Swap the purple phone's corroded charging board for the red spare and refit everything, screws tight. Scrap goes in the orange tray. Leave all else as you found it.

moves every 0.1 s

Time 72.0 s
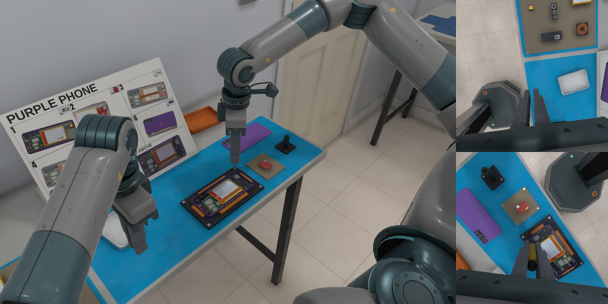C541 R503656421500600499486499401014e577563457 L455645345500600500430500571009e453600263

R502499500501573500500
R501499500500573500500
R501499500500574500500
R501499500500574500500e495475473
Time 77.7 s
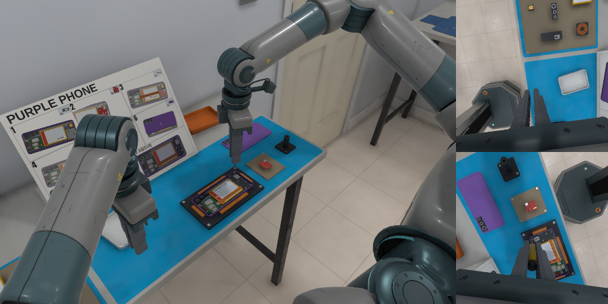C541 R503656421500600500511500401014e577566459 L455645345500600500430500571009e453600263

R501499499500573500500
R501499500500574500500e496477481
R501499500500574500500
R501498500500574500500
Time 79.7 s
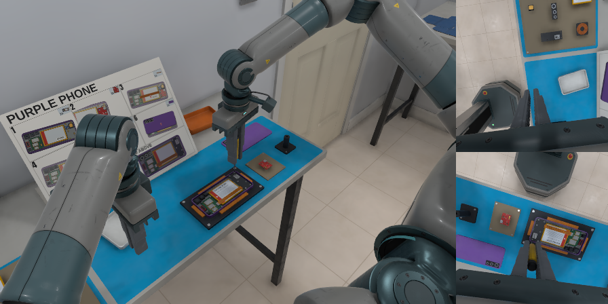C541 R503657421500600501448501414014e576560454 L455645345500600500430500571009e453600263

R502506500499424500500
R502506500499425500500
R502506500499425499500e498529515
R502506500499425499500e497527512
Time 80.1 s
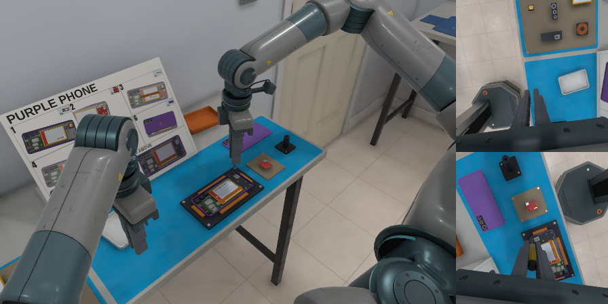C541 R503657421499600501535501406014e576569460 L455645345500600500430500571009e453600263

R501506501499425499500e497527511
R501506501499426499500e497526510
R502506501499428500500
R502506500500428500500
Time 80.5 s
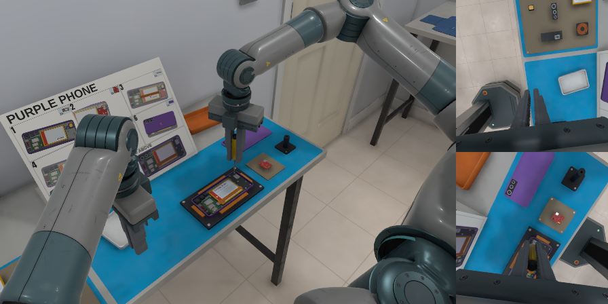C541 R503657421500600500594500467014e576575463 L455645345500600500430500571009e453600263

R502506500500428500500
R501506500500428499500e496521505
R501506501500429499500e497520505
R501506500500429499500e498519505
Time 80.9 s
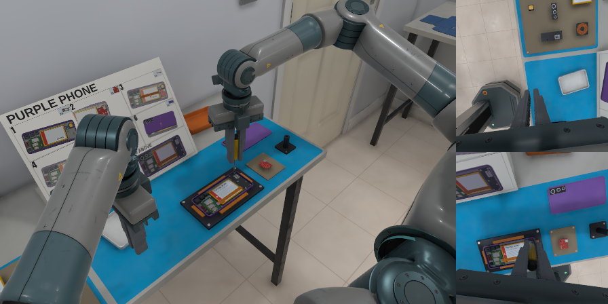C541 R503657421500600500587500549014e576581465 L455645345500600500430500571009e453600263

R502506500500428500500e497520505
R502506500500428500500e497519504
R502506500499432499500e497520504
R502506501499452499500e498515503
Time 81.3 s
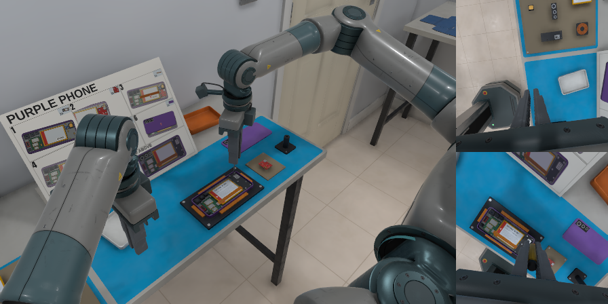C541 R503657421499600501521500598014e575586466 L455645345500600500430500571009e453600263

hold
R502506500500491500500
hold
hold
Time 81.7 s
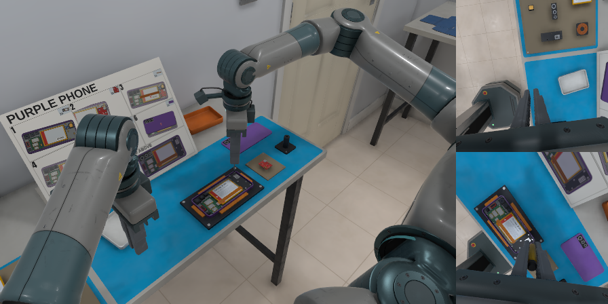C541 R503657421499600501499499600014e575587466 L455645345500600500430500571009e453600263

hold
R502500501
R502496501499503500500
R502494501499522500500
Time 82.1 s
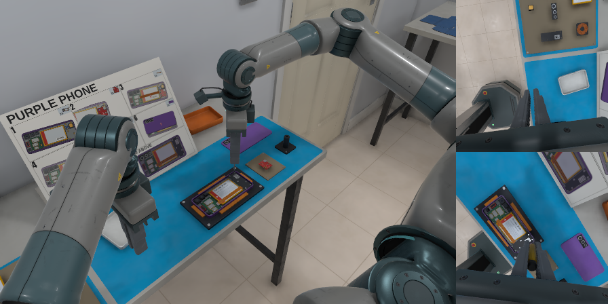C541 R503657421500600500502500600014e575587467 L455646345500600500430500571009e453600263

R501494501500545500500
R501495500500561500500e499488495
R501498499500567500500e500486495
R501498499500568500500
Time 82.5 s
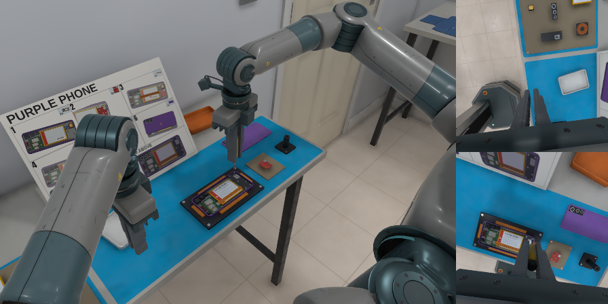C541 R503655421500600500567500575014e575583465 L455645345500600500430500571009e453600263

R500498499499568500500
R500498499499568500500
R500499499500568501500e499485493
R500499498500568500500
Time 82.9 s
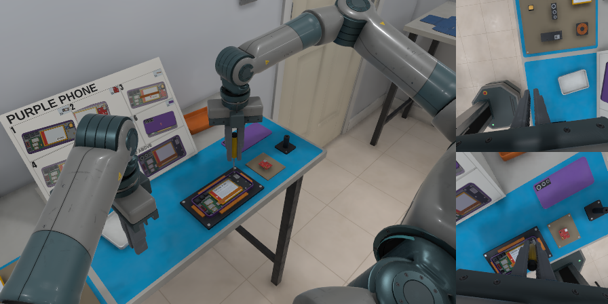C541 R502655421500600500600500502014e576578464 L455645345500600500430500571009e453600263

R500499498500568500500
R500499498500568500500e498483490
R500499498500568501500
R500498498500568501500
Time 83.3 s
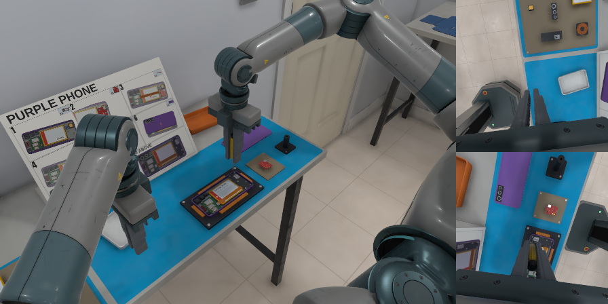C541 R502655420500600500569500428014e575571460 L455645345500600500430500571009e453600263

R499498498500568501500
R499499498500568500500e496481485
R499500498500568500500
R499499498500568500500
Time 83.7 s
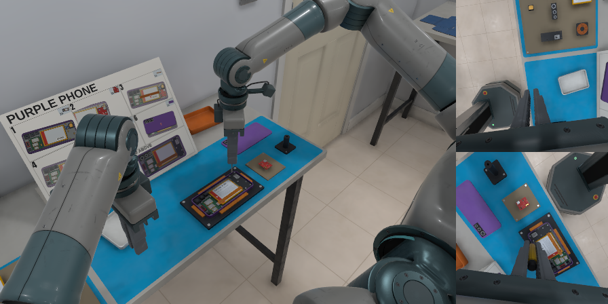C541 R501655419500600500494500400014e575564456 L455645345500600500430500571009e453600263

R500499497500568500500
R500499498500568500500e496479480
R500499498500568500500
R499500498500568500500
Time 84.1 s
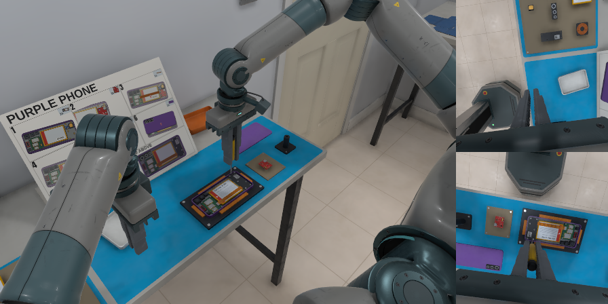C541 R501655418500600500422500437014e574557449 L455645345500600500430500571009e453600263

R499500498500568500500
R500500499500568500500
R501500500500568500500
R501500500500568500500e494478468
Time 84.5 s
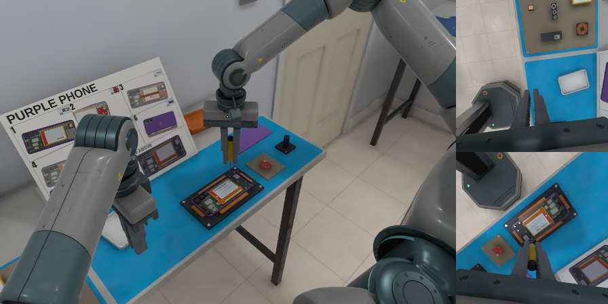C541 R500656418500600499401500515014e573549441 L455645345500600500430500571009e453600263

R501500500500564500500
R501499500501545500500
R501499500501523500500
hold
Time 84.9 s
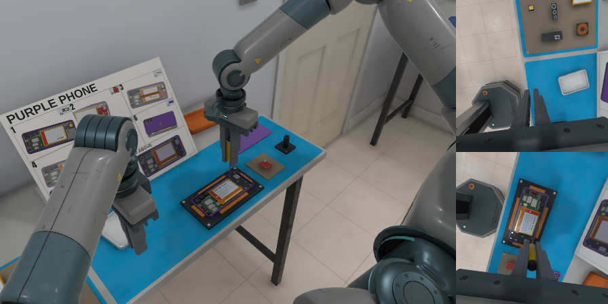C541 R500656418500600500420500560014e571543432 L455645345500600500430500571009e453600263

hold
hold
R502501499
R502504499
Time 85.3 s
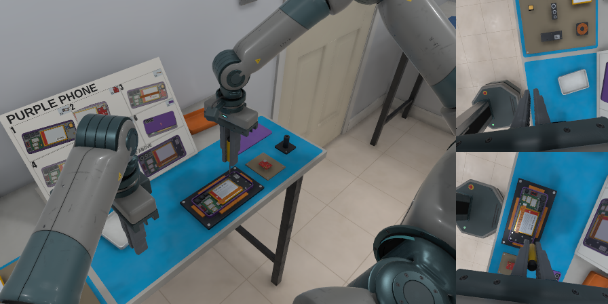C541 R500656418500600500420500561014e571543432 L455645345500600500430500571009e453600263

R502508500
R501509500500497500500
R501507500499476500500
R501507500499452500500
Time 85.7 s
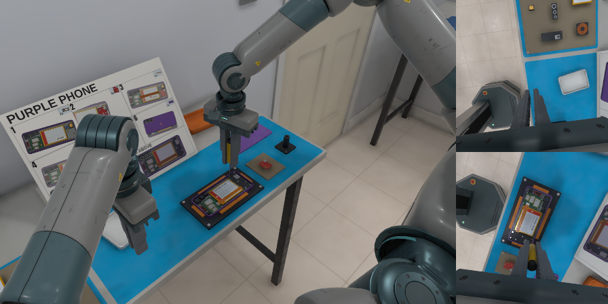C541 R500657418500600501412500548014e571544433 L455645344500600500430500571009e453600263

R501507500499434500500
R501507500499427500500
R501507500499426501500
R501507500499425501500
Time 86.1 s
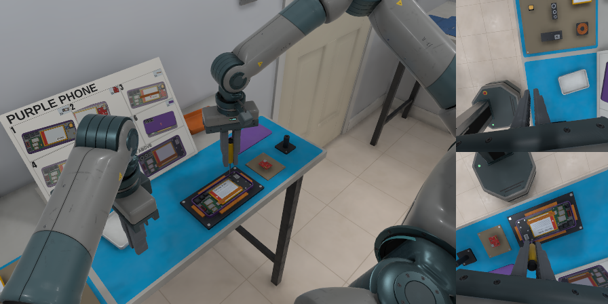C541 R500657418500600501406500465014e572552443 L455645345500600500430500571009e453600263

R501507500499425500500
R501507500499425500500
R501507500499426500500
R502507500499426500500e499529520
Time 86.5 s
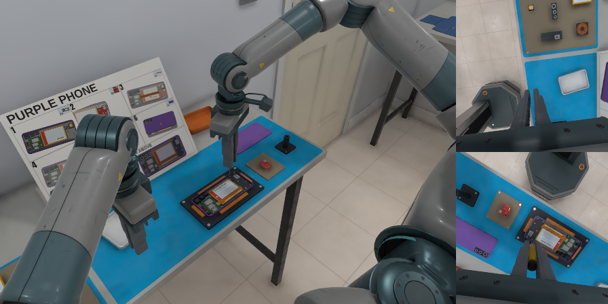C541 R500657418500600501469501405014e572561452 L455645345500600500430500571009e453600263

R502507500499425500500e499528518
R502507500499425500500e498528516
R502507500499425499500e498529515
R502507500499426499500e497528513
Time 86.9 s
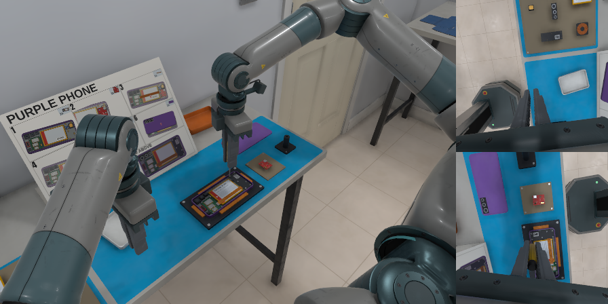C541 R500657418499600501555501416014e573569457 L455645345500600500430500571009e453600263

R502507500499427499500e497526511
R502507500499428499500
R502507500499428499500
R502507500500428499500
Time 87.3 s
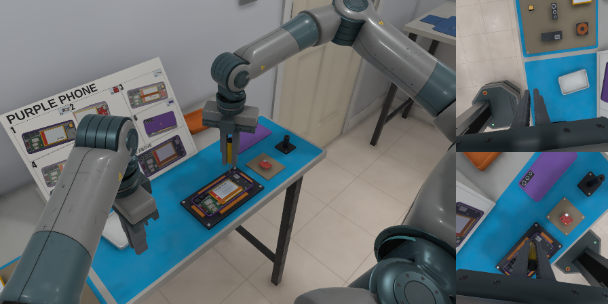C541 R500657418500600500599501488014e573576460 L455645345500600500430500571009e453600263

R502507500500429500500e497522507
R502507500500429500500e497520506
R502507500500429499500e497520505
R502507501500429499500e496520504
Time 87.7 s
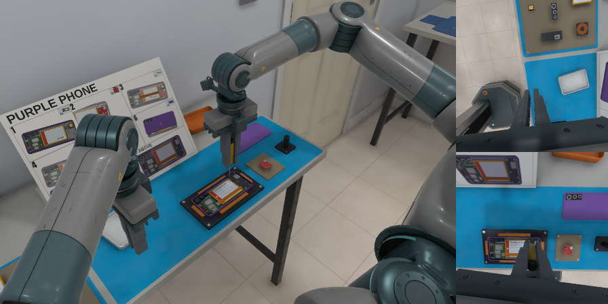C541 R500657418499600500574500567014e572582462 L455645345500600500430500571009e453600263

R501507501500429499500e497520504
R502507501500429499500e496519503
R502507500500442500500e496516502
R502507500500464500500
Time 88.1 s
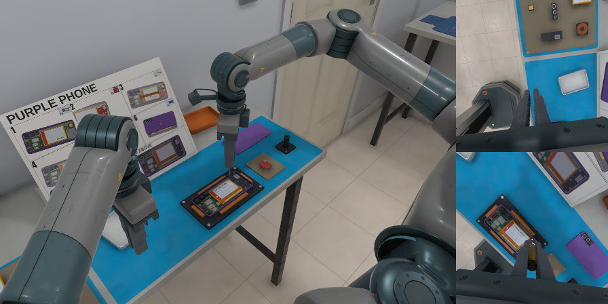C541 R500657418500600500507500600014e572586464 L455645345500600500430500571009e453600263

hold
hold
hold
hold
R501502501500501500500
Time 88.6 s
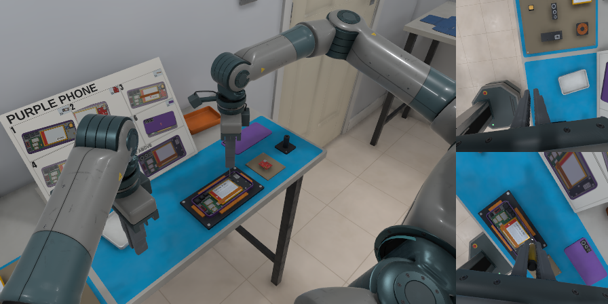C541 R500657418500600500499500600014e572587464 L455645345500600500430500571009e453600263

R501497501500505500500
R501496501500525500500
R501496500500547500500
R502496499500563500500e501486496
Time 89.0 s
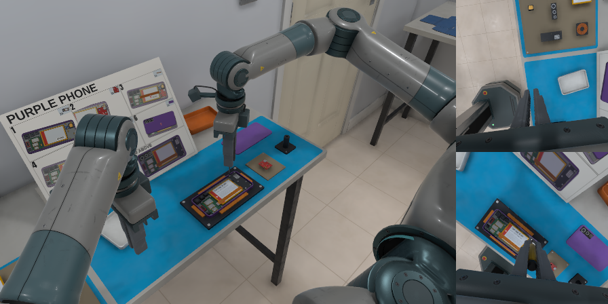C541 R500656418500600500534500594014e572586464 L455645345500600500430500571009e453600263

R502498499500568500500e500486495
R502499500500569500500
R502499500500570500500
R502499500500570500500e501484494
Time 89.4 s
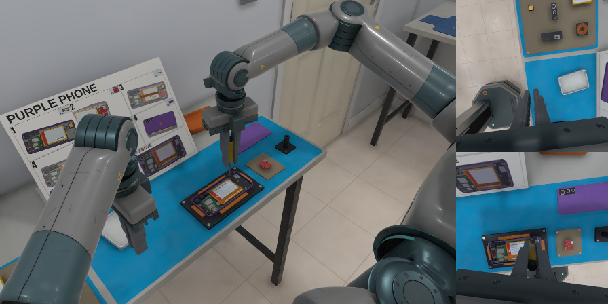C541 R500656418500600500593500537014e572580462 L455645345500600500430500571009e453600263

R501499500500570501500
R502499500500571501500
R502499500500572500500e501484493
R502499500499573500500
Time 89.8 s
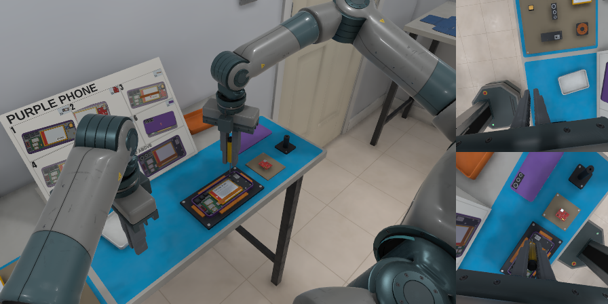C541 R500656418500600500589500454014e573574460 L455645345500600500430500571009e453600263

R501499500499573500500
R501499500500573501500e500480488
R501499500500574500500
R501499500500574500500
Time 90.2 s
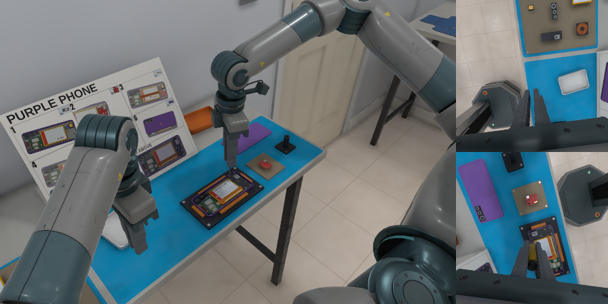C541 R500656418500600500520500402014e573567456 L455645345500600500430500571009e453600263

R502499500500574500500e498478483
R502499500500573500500
R502499500500573500500
R501499500500573500500
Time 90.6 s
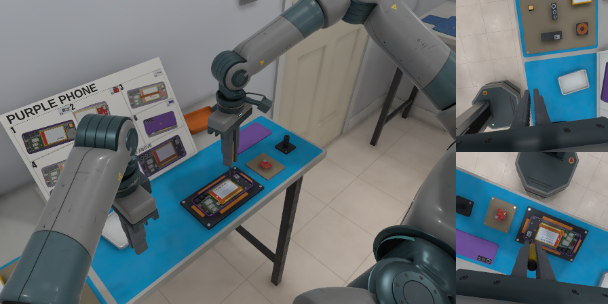C541 R500657418500600499436499423014e573559450 L455645345500600500430500571009e453600263

R501499500500574500500e496476475
R501499500500574500500
R501498500500574500500
R502499500500573500500
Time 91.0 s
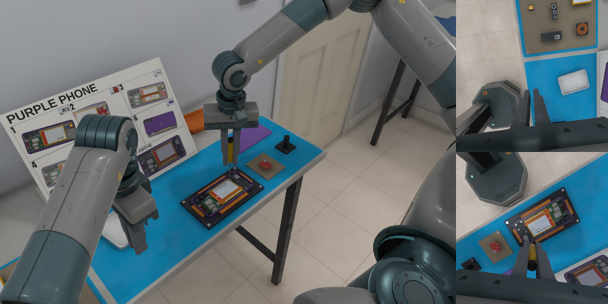C541 R500656418499600499400499502014e573550441 L455645345500600500430500571009e453600263

R502499501500573500500
R501502500500558500500
R501505500500534500500
R501507500500498499500
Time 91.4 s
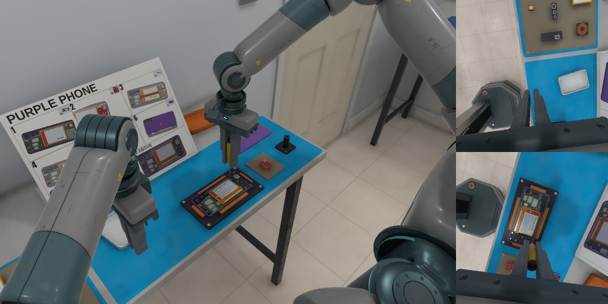C541 R500657418500600500420500559014e571544432 L455645345500600500430500571009e453600263

R501506500500463500500e498522526
R502505500500439500500e501531539
R502505501499428500500
R502505501499426500500
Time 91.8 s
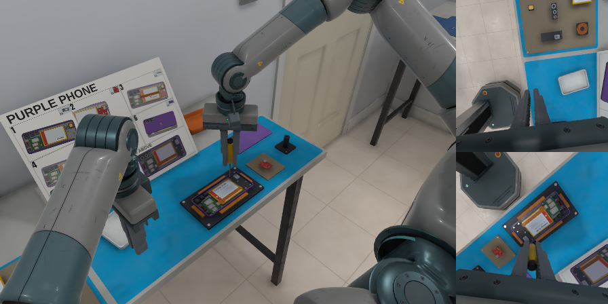C541 R500657418500600501400500495014e572550441 L455645345500600500430500571009e453600263

R501505500499425500500
R501505500499425500500
R501505500499424500500
R502505500499425500500e499530522
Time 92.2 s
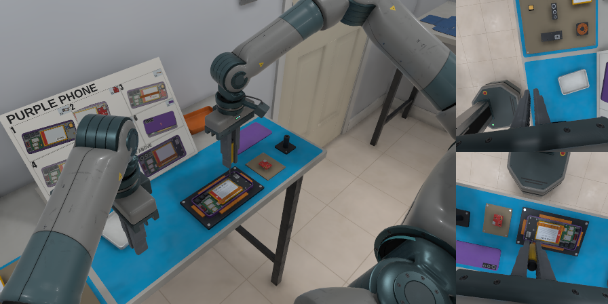C541 R500657418500600501441501419014e572560450 L455645345500600500430500571009e453600263

R502505500499425500500e499528519
R502505500499425500500e499527517
R502505500499424500500e498529516
R502505500499424500500e498529515
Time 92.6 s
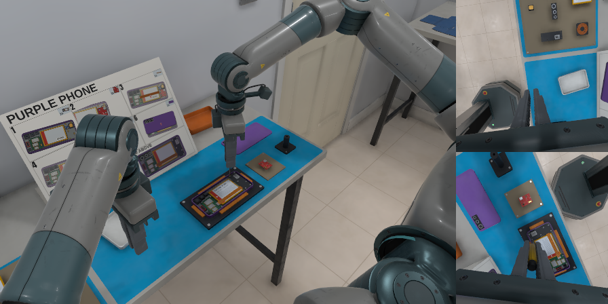C541 R500657418500600501526501403014e573567456 L455645345500600500430500571009e453600263

R501505500499425500500e498528514
R501505500499426499500e497527512
R501505500499427499500e497526510
R501505500499427499500e497525509
